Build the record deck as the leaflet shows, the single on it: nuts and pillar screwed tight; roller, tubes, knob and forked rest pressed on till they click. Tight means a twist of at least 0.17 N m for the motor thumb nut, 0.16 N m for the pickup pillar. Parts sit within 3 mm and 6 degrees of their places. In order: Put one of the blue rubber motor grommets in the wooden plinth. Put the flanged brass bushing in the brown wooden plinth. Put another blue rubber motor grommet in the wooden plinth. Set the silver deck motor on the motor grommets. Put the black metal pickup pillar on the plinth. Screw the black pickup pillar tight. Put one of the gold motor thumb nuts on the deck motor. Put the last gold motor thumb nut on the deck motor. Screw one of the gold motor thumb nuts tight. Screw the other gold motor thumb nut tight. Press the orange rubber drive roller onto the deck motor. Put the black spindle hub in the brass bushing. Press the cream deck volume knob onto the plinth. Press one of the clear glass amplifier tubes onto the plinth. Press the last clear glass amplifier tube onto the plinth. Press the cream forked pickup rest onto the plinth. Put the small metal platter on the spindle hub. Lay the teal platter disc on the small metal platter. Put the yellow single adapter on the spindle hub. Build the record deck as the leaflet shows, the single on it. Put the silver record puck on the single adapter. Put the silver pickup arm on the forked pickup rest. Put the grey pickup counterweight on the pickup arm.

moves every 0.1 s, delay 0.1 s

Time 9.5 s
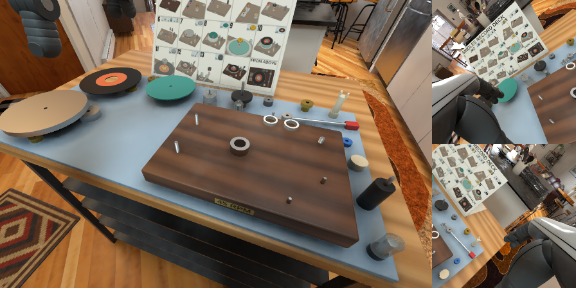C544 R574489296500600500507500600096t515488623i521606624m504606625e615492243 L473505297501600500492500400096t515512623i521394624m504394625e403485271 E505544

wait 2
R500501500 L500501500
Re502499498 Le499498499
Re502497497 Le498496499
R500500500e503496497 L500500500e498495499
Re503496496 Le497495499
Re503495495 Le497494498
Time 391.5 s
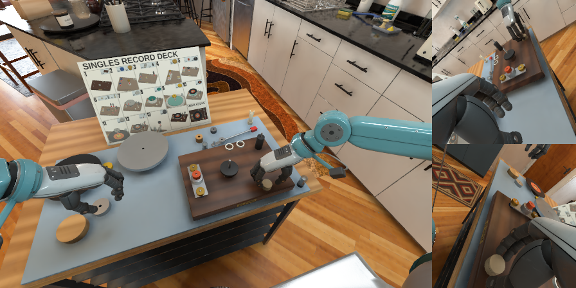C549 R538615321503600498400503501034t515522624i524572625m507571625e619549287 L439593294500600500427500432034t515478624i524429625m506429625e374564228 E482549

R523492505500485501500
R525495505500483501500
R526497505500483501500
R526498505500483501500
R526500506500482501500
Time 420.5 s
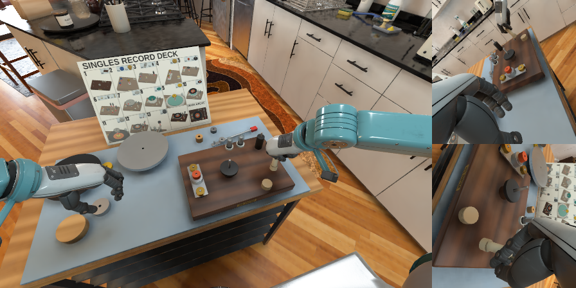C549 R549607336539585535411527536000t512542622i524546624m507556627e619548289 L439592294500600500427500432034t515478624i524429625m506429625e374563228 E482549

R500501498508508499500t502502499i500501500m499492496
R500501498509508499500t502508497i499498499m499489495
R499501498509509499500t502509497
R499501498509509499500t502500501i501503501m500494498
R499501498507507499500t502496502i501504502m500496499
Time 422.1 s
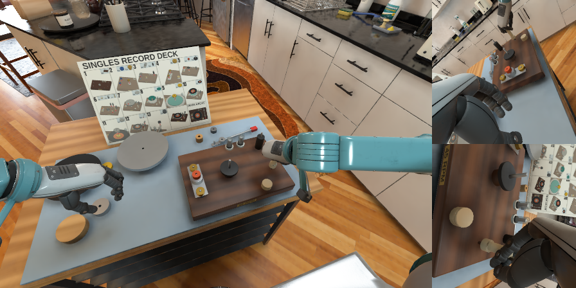C549 R548607334554576536425524561000t513541622i524547625m506555627e612557293 L439592294500600500427500431034t515478624i524429625m506429625e374563228 E482549

R500503500
R500504500
R500505500t502500500
R500504500
hold
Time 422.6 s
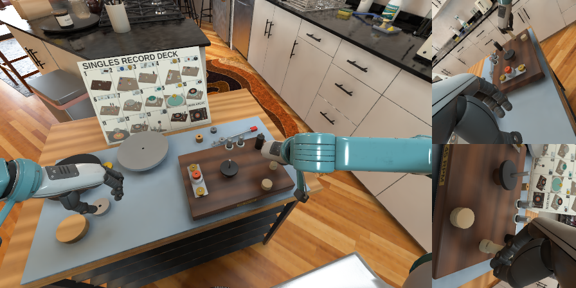C549 R548608335554576536425524562000t513540623i523546624m506554626e612558294 L439592294500600500427500432034t515478624i524429625m506429625e374563228 E482549

hold
R501500500
R501498500t502500500
R500498501
R499498502
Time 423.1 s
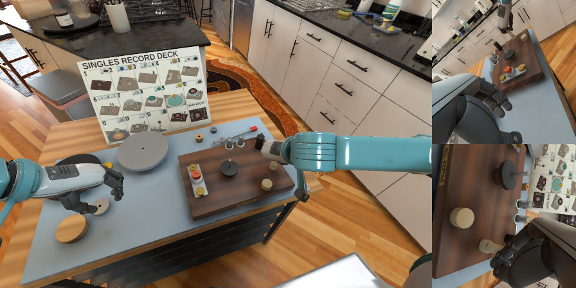C549 R548608335554576536425524562000t513540623i523546624m506555627e612558293 L439592294500600500427500432034t515478624i524429625m506429625e374563227 E482549

hold
hold
hold
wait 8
R499501501
hold
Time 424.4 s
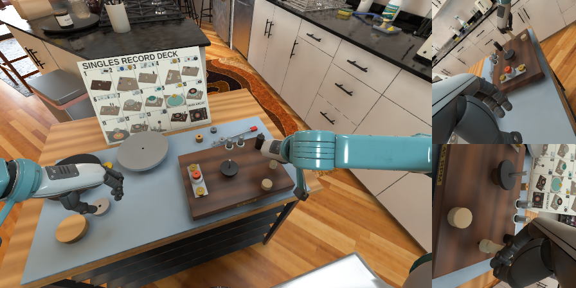C549 R548607335554576536425524562000t513540623i523546624m506555627e612558294 L439592294500600500427500432034t515478624i524429625m506429625e374563228 E482549

R499501501
R500502500
R500503500
R500504500
hold
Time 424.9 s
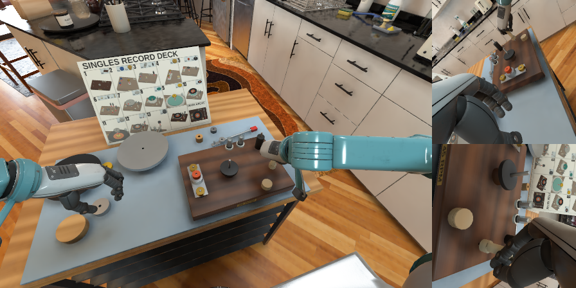C549 R548608335554576536425524562000t513540623i523546624m506555627e611558294 L439592294500600500427500432034t515478624i524429625m506429625e374563228 E482549

hold
hold
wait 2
R501502499502501501500
R501503498503502503500
R501504498504502503500
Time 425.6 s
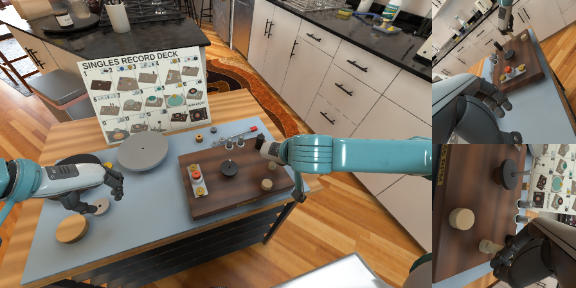C549 R548610335553576536426522563000t513540623i523546624m506555627e612559293 L439592294500600500427500432034t515478624i524429625m506429625e374563228 E482549

R501504498504502503500
R501504498
R501504499
R500505500
R500507500
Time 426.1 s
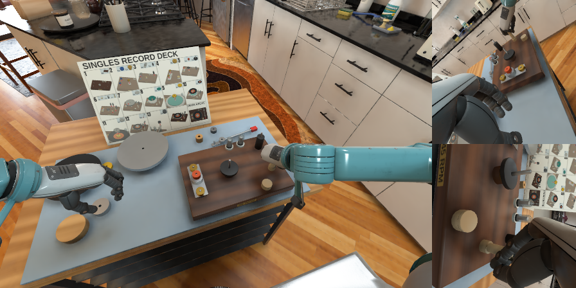C549 R548611335552576539426517565000t513540623i523545624m506555627e613560292 L439592294500600500427500432034t515478624i524429625m506429625e374563228 E482549

R501508500
R501507500
R501506500
R500505500
R500504500
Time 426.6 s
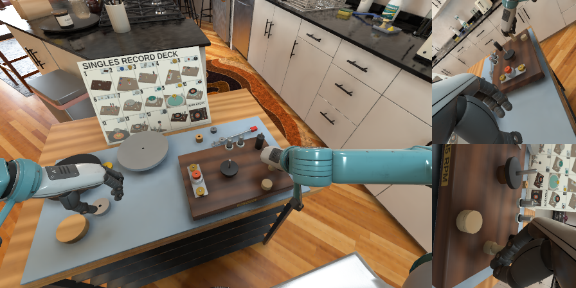C549 R548614335552577539426517565000t513540623i523545624m506556627e613561291 L439592294500600500427500432034t515478624i524429625m506429625e374563228 E482549

hold
R500499501i502504501
R500497501
R500496501t501500499
R500496500
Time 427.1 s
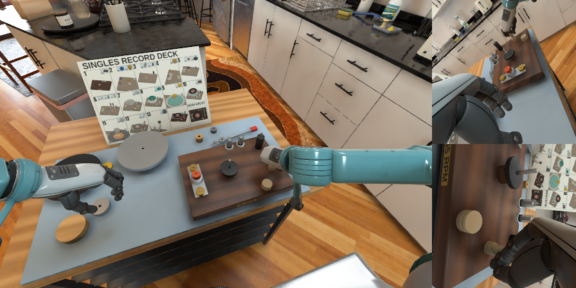C549 R548613335552577538426517565000t513539623i523545624m506556627e613560291 L439592294500600500427500432034t515478624i524429625m506429625e374563227 E482549

hold
hold
hold
R500503499502501500500
R500505499503501500500
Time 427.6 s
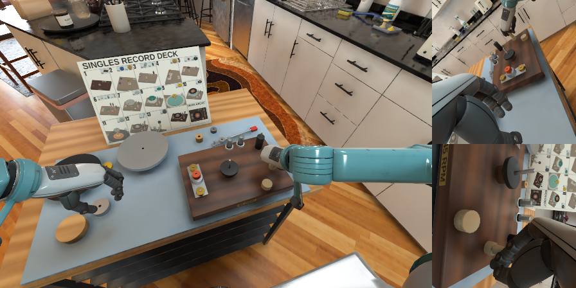C549 R548613335552576539427516566000t512539622i523544623m506556627e612561291 L439592294500600500427500432034t515478624i524429625m506429625e374563228 E482549

R500506499502500500500
R500506499
R500506499e499500501
R500507499500500499500t502501500i502506502e499500502
R500507500
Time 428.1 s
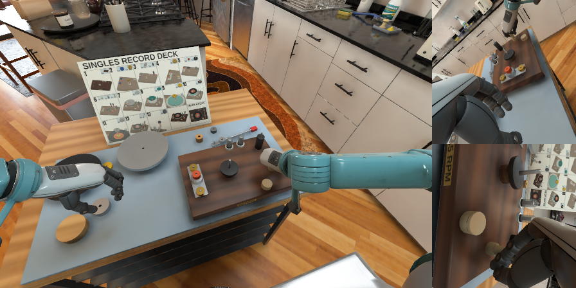C549 R548615335552575541427515566000t512538622i523543623m506555627e612561291 L439592294500600500427500432034t515478624i524429625m506429625e374563228 E482549

R500506500
hold
hold
R500505499
R500507499
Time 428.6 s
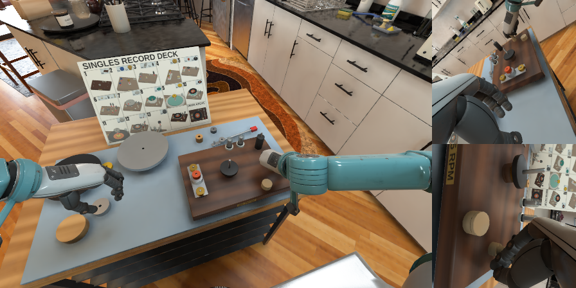C549 R548617335552575541427515567000t512538622i522543623m506555626e612562291 L439593294500600500427500432034t515478624i524429625m506429625e374564228 E482549

R500507500
R500506500
R501506499
R501506499t502501500
hold
